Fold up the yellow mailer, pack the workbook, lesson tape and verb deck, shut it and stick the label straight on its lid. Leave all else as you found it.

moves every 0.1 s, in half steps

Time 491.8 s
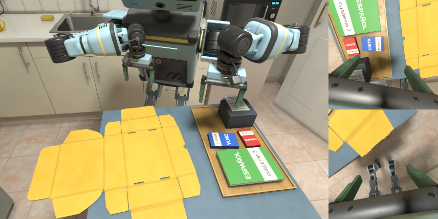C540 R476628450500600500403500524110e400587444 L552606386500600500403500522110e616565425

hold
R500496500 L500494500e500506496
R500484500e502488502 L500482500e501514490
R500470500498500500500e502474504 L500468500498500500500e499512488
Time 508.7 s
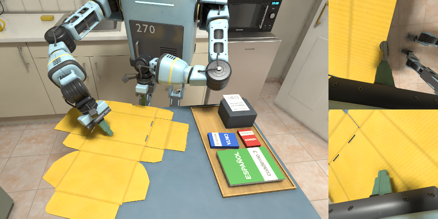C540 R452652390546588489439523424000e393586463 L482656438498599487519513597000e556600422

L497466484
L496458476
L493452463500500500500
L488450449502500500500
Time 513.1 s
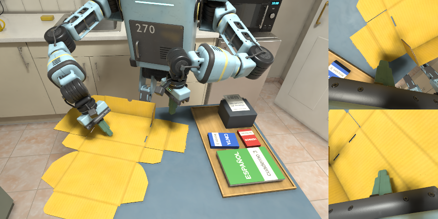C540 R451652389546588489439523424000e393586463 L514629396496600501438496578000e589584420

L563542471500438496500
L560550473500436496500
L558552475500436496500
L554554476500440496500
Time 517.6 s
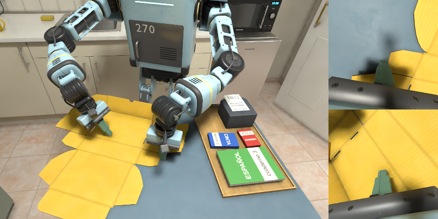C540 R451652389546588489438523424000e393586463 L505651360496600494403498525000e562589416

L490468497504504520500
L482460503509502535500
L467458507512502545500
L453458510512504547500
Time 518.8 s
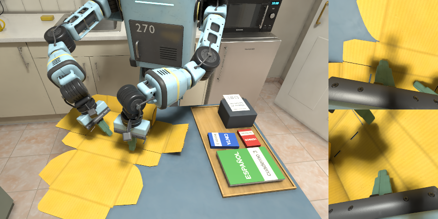C540 R451652389546588489439523424000e393586463 L476648367496600494404498526000e538586419

L484504505498508496500e480490502
L481464508498518498500
L482450521502534502500
R504512504 L485462537507550507500
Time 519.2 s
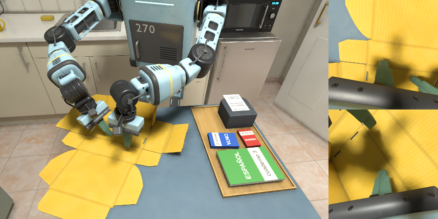C540 R451652389546588489439522424000e393586463 L472643370497600494408499540000e537584418

R500494506 L488476543507558511500
R491468513502498500510 L486486547505560514500
R465440533502492506509 L480494549501560518500
R441426553501484514516 L472498548494558520500
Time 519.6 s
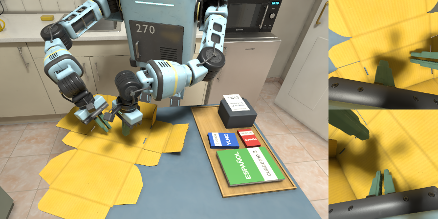C540 R448645393544589491440522423008e388582465 L469640380486599501435490576000e544586417

R430432569501480518500e434444541 L470506548492558521500e528516502
R428436576501476518515e434446547 L468510548490558523500
R433448587503474514500e437456555 L468510546490556525500
R444462598503472512504 L468512550490556525500
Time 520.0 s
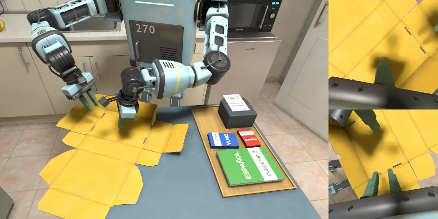C540 R433631409533594497452515414023e373571476 L462641391470595503476489597000e550590417

R453474611503470508500 L468510548490556525500
R464486617503470506503 L470512546490552523500
R478504619504474504500 L479528532493538517500
R493518610502480502500 L488544519497522510500
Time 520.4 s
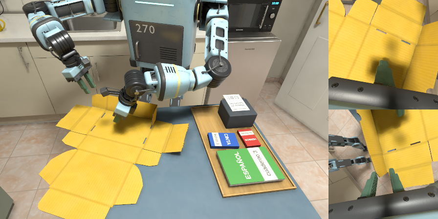C540 R425628434528596504469513406030e363568492 L456644400457590510514496599000e552596420

R507526585502488502500 L493550507
R515528557e492502523 L498544502
R512518527 L500528500500500500500
R505506508
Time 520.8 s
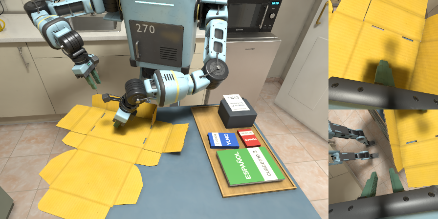C540 R427632447526596506474513404030e360569499 L455651401456589512519496598000e551599422

hold
hold
hold
hold
R498500496
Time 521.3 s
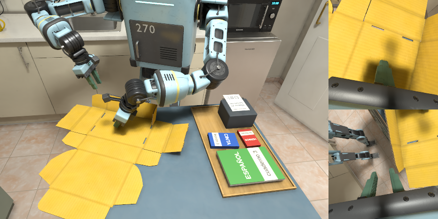C540 R428633447527596506474514404030e360569499 L455651401455589512519496598000e551599422

hold
hold
hold
R506526497
R513552493500500500520
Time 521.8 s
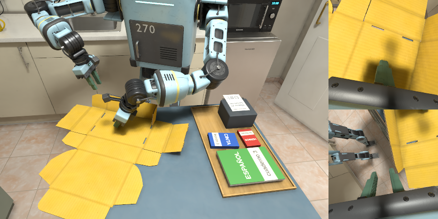C540 R428635447527596506474513404030e361570498 L455651401455589512519496598000e551599422

R509554483
R500538470500502500540
R497520458500502500531
R504508448500500500527
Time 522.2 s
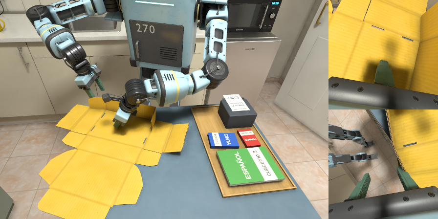C540 R429643441527596506473513405074e363574494 L455651401456589512519496598000e551599422

R525504440
R543504439
R564504453e543506435
R573500470500500500475
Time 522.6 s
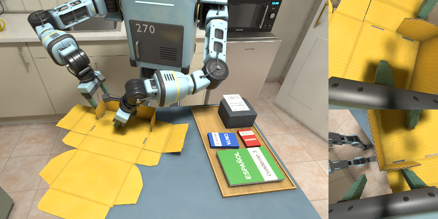C540 R438643429527596507474514405086e371576481 L455651401456589512519496598000e551599422

R564500483
R547504492500500500460
R531504492500500500468
R519504490498500498490
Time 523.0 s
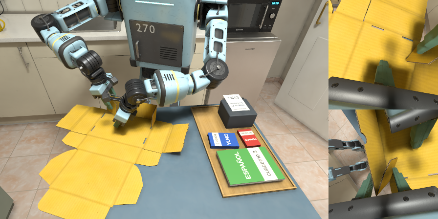C540 R449644427526596507474514404035e378578473 L455651401456589512519496598000e551599422

R511506487498500498471
R505502488500500500494
R497476490
R489446487500500500517 L502510498
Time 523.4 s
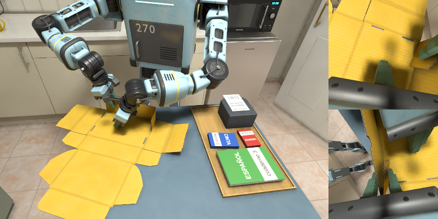C540 R450642425527596507474514404030e379577472 L455651401455589512519496598000e551599422

R476428476498500498500 L508490497
R467432459498502496483 L517466491500494496500
R474460430493508487500e498482498 L540448475507476491500
R490500405488514479482e511508491 L563450461513458483500
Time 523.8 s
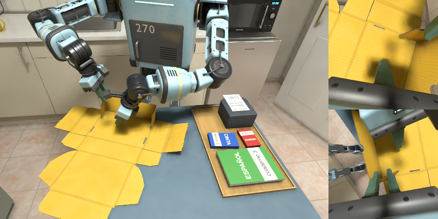C540 R444629415531595503472512405017e377572472 L459645398458590510511494599000e555596420

R505532394486516477500e528532480 L576456450516448477500
R517548395488516479494e542542471 L578460448516446475500
R526560404489514483500e555544464 L578466448514444477500
R529568416491512485500 L579476446514442477500e527466488
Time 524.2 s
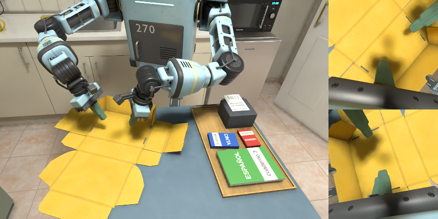C540 R447638393545589491463509408000e386579466 L476636387470595505468485594000e563589417

R520568447495508492500 L575492444510444479500
R510564477 L573506440506442480500
R502556494 L571524440501440482500
R500542498 L567530437499438484500
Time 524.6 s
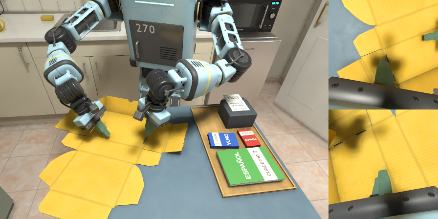C540 R450651386548587487460509409000e394587462 L492636374483599500429488569000e567585415

R502524500500502500500 L567536437499440484500
R500518502 L567538439499442484500
L552530450499454486500
L535520465499468490500
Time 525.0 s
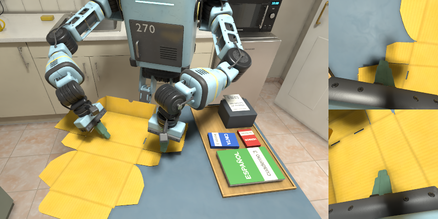C540 R450652386548586486459508409000e395588463 L506643362495600495406497534000e566586416

L518510479498482494500
hold
hold
hold
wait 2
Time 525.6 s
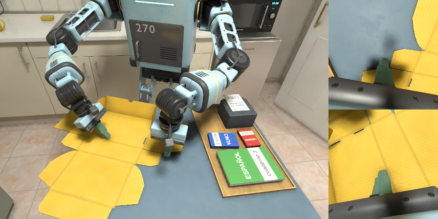C540 R450652386549586486459508409000e394588463 L509644359498600494404500526000e565586416

L498500496
hold
hold
hold
L496524502500498500500
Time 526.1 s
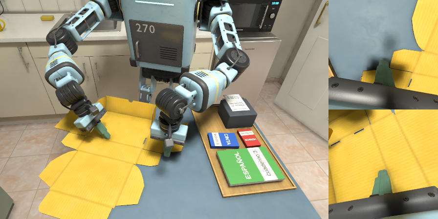C540 R450652386549586486459508409000e394588463 L508644359498600494404500527000e565586416

L491546507500496500500
L491546507500496500500e496516504
L492530503e496508502
L488516501
